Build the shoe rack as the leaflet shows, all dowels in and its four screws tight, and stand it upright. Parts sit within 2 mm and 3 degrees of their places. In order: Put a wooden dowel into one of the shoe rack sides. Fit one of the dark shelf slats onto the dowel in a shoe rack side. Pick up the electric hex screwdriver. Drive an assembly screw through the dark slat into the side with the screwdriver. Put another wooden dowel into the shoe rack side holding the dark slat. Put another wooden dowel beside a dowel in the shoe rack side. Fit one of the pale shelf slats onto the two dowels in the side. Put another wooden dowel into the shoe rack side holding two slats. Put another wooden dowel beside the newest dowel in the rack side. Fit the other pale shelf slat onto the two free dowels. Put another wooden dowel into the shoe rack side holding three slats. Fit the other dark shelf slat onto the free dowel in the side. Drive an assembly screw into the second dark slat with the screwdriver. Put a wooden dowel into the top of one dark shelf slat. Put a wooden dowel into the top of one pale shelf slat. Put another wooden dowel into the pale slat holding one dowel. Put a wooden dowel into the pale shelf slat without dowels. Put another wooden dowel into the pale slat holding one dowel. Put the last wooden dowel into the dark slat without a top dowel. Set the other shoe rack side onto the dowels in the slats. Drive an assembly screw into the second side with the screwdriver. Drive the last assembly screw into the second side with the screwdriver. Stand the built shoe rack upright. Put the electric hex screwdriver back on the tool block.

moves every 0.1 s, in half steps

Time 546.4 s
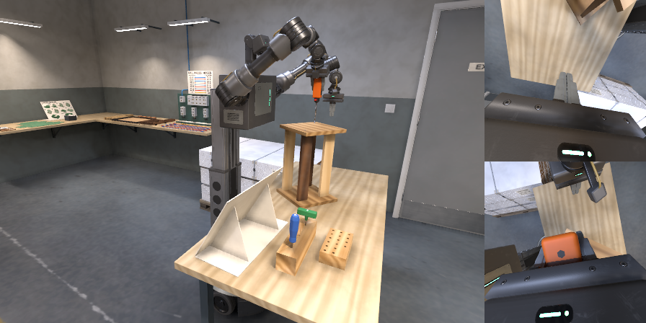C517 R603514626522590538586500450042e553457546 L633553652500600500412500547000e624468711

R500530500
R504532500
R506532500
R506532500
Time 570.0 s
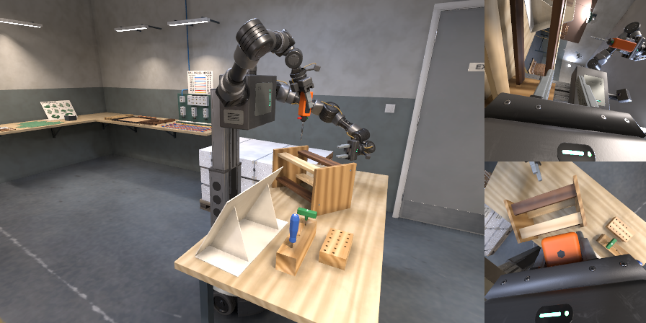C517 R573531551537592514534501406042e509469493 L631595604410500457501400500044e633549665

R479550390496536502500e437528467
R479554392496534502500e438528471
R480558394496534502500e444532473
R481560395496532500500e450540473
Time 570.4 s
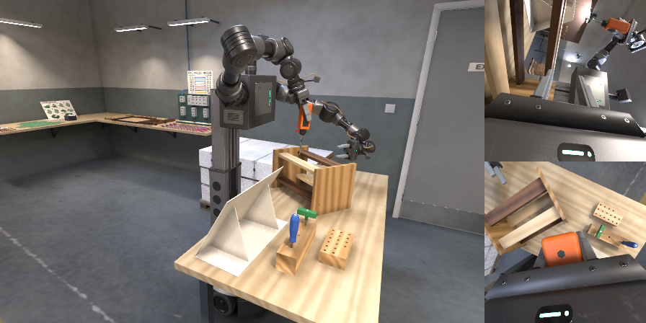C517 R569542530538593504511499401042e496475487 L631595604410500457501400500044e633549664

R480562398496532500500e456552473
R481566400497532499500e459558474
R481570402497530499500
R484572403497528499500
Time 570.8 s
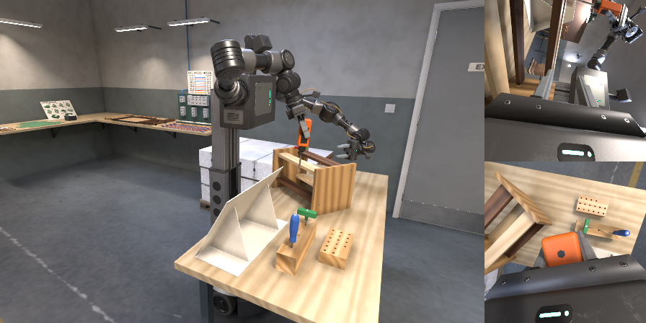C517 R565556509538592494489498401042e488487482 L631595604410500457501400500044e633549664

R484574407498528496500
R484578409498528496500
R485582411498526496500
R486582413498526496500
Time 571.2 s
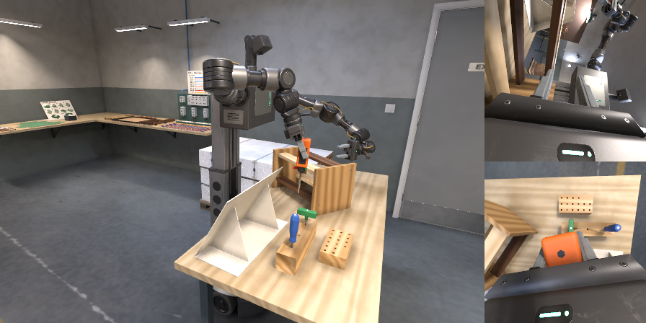C517 R562572491538592486471497404042e480500478 L631595604410500457501400500044e633549664

R487584417500524496500
R490580422500522496500
R492574432500520496500
R494562444498516494500
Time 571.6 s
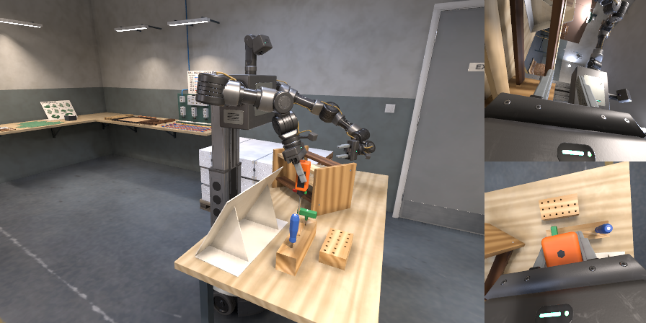C517 R559589475537591481456499410042e475509478 L631595604410500457501400499044e633549664

R496546458498512496500
R499532470500508496500
R501518482
R500510489499502498500
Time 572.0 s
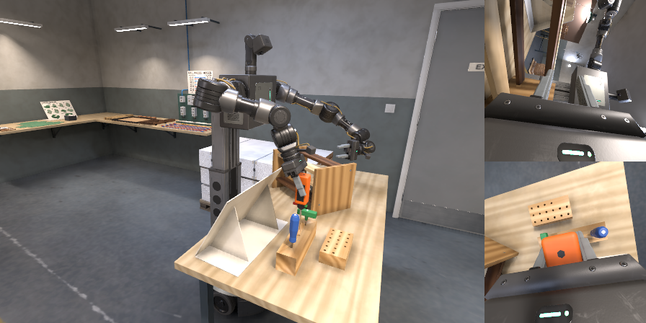C517 R558597468538590478451500413042e474513477 L631595604410500457501400500044e633549664

R500502496
hold
hold
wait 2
R501496502
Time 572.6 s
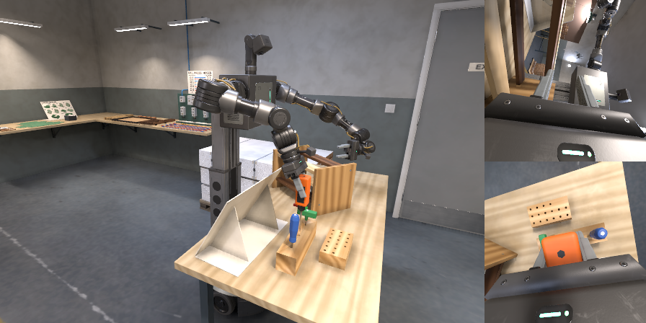C517 R558598468538590478450500413042e474514477 L631595604410500457501400500044e633549664

R503496503
hold
hold
hold
R496504500
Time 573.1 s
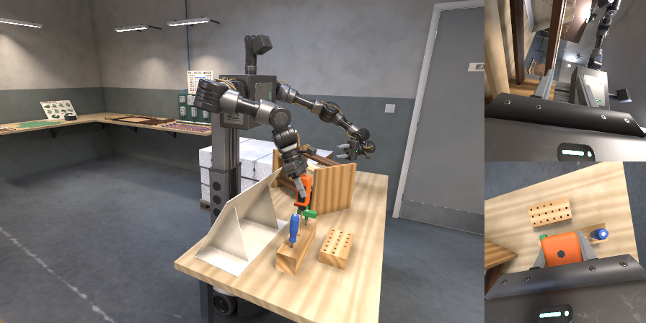C517 R559597468538590478450500413042e475513477 L631595604410500457501400500044e633549664

R496512500500502500500
R494514500
R496514500
R496518500503500501500
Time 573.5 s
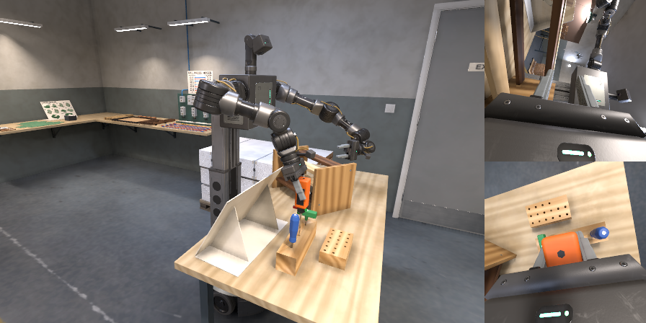C517 R558600468538590478450500414042e475515477 L631595604410500457501400500044e633549664

R498526501e508504499
R499532503500500500500e510506498
R498536501e508510499
R498538501e508514499
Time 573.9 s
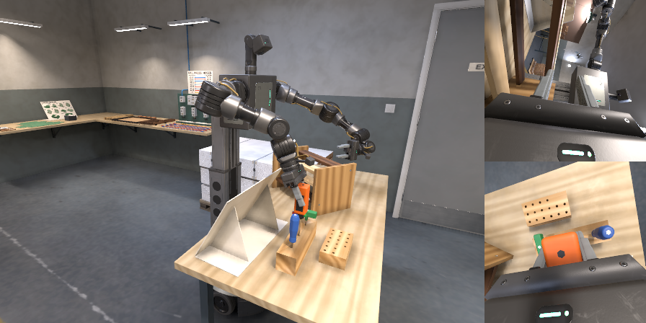C517 R558607468538590478450500414042e476516477 L631595604410500457501400500044e633549664

R498540501
R499538503
R499532503
R498524501
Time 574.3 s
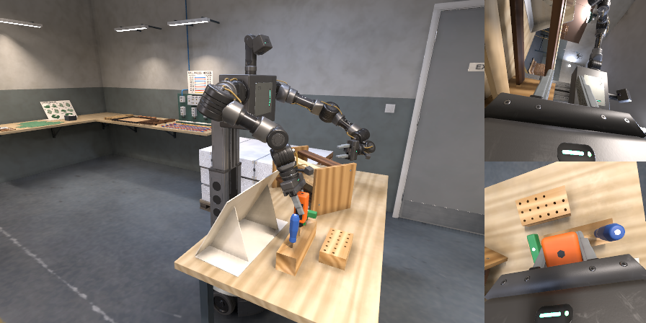C517 R558614467538590478450500414042e479519477 L631595604410500457501400500044e633549664

R498518501
R498512501
R500508500500500500522
R500504500
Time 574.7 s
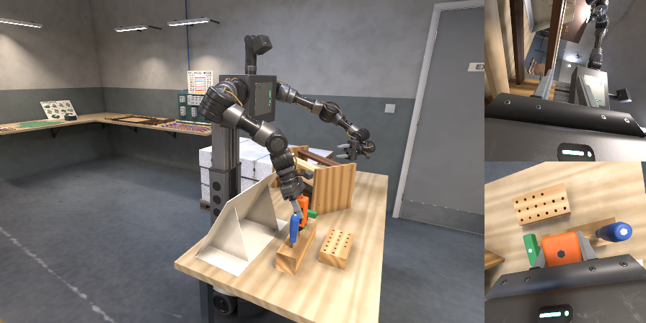C517 R558618467538590478450500414042e479521477 L631595604410500457501400500044e633549664

hold
hold
hold
hold
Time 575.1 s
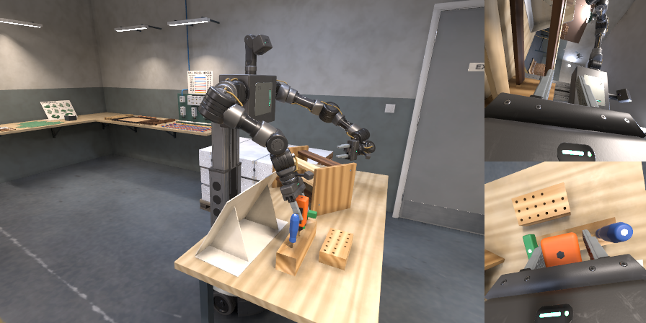C517 R558618467538590478450500414064e480521477 L631595604410500457501400500044e633549664

hold
hold
R501492502
R500480500
R500462500
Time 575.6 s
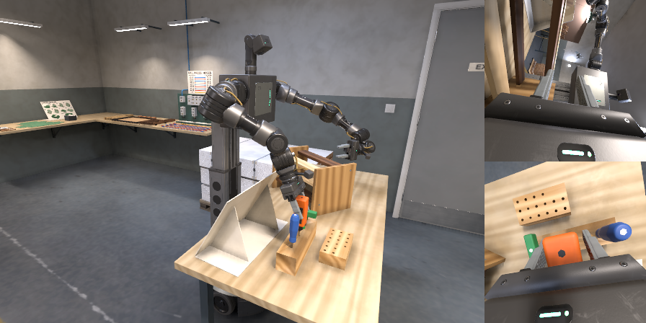C517 R558618468538590478450500414064e479520477 L631595604410500457501400500044e633549664

R498448501
R499430503
R499420503e484466502
R493412505e477464503
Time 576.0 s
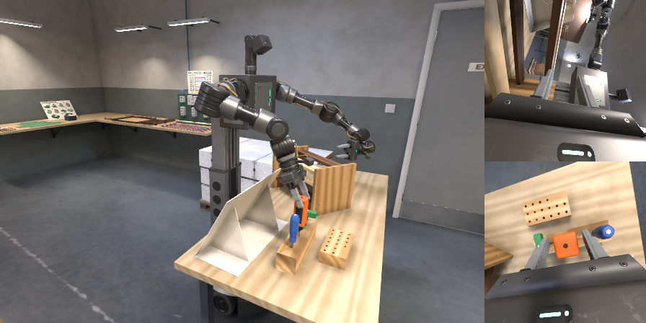C517 R557604468538590478450500414064e475516477 L631595604410500457501400500044e633549664

R488412507e474468504
R484422509
R485436506
R489454505
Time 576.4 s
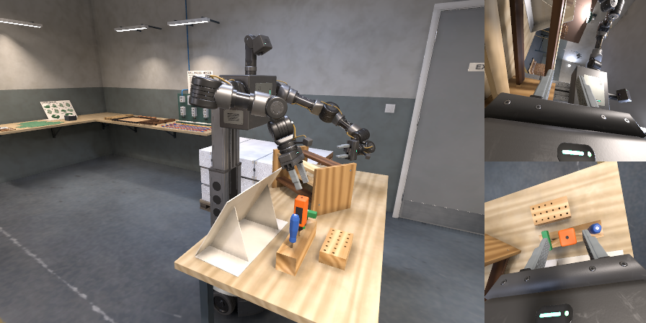C517 R555588469538590478450500414064e470511478 L631595604410500457501400500044e633549665

R493468503
R496484502
hold
R501498502
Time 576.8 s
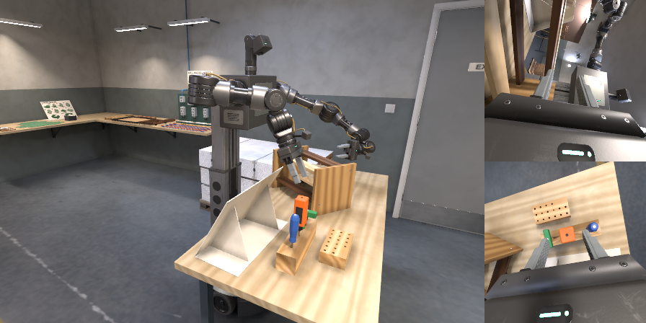C517 R554584470538590478450500414064e468510479 L631595604410500457501400500044e633549665

hold
hold
hold
hold
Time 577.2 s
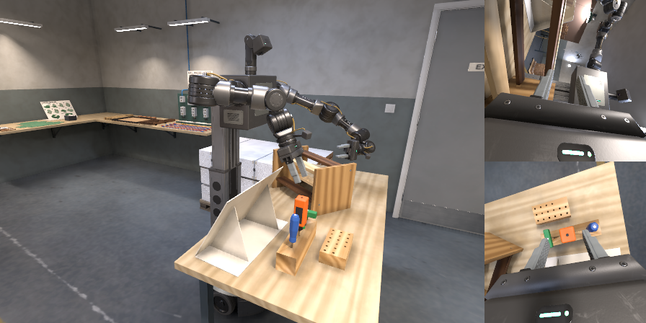C517 R554584470538590478450500414064e468509478 L631595604410500457501400500044e633549665

hold
hold
hold
hold
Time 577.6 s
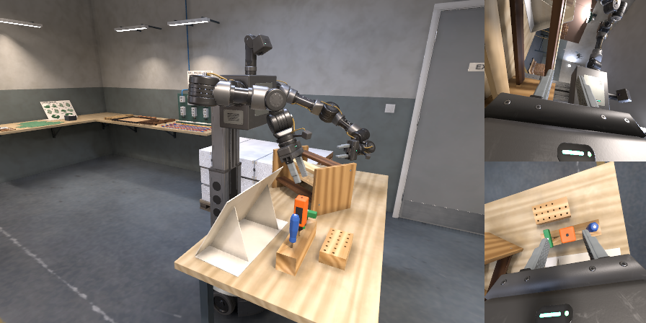C517 R554584470538590478450500414064e468509478 L631595604410500457501400500044e633549665

done
